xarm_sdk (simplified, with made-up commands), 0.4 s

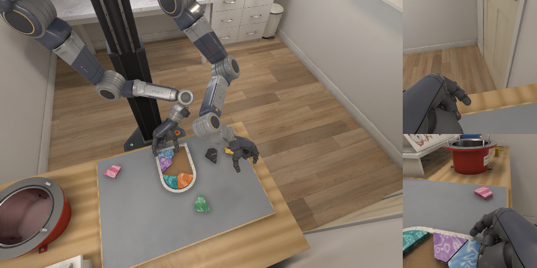R 391 50 47, 62 -9 -78, -6 -100 6, 48, tips 15 4 125, 15 89 126, 6 43 74, -10 40 66, -21 39 59. L 569 316 113, 51 7 -85, 15 -99 0, 38, tips 15 -10 125, 15 -83 126, 6 -44 74, -10 -40 66, -21 -39 60. Base. Camera 770 44 763, -49 21 -85, 33 94 4
right.set_servo_cartesian([390.6, 50.0, 47.1, 175.4, -38.8, -0.7])
right.set_gripper_position(422)
right.move_thumb(14.7, 3.7, 124.7)
right.move_index(14.7, 89.4, 125.6)
right.move_middle(6.1, 43.4, 74.2)
right.move_ring(-9.6, 39.9, 65.8)
right.move_little(-21.0, 38.8, 59.4)
left.set_servo_cartesian([568.9, 315.9, 112.8, 179.9, -31.3, 8.4])
left.set_gripper_position(339)
left.move_thumb(15.3, -10.2, 124.5)
left.move_index(14.9, -83.1, 125.6)
left.move_middle(6.4, -43.8, 73.7)
left.move_ring(-9.6, -40.2, 66.1)
left.move_little(-21.0, -38.7, 59.7)
base.move(0.0, 0.0, 0.0)

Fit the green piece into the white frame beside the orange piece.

right.set_servo_cartesian([408.3, 19.4, 77.0, 175.9, -38.7, 5.7])
right.set_gripper_position(423)
right.move_thumb(14.7, 3.4, 124.6)
right.move_index(14.7, 89.6, 125.6)
right.move_middle(6.2, 43.4, 74.4)
right.move_ring(-9.7, 40.1, 65.6)
right.move_little(-21.1, 38.8, 59.0)
left.set_gripper_position(336)
left.move_thumb(15.3, -10.8, 124.5)
left.move_index(14.9, -82.7, 125.6)
left.move_middle(6.5, -43.9, 73.3)
left.move_ring(-9.7, -40.5, 65.3)
left.move_little(-20.8, -38.7, 59.7)
base.move(0.0, 0.1, 0.0)
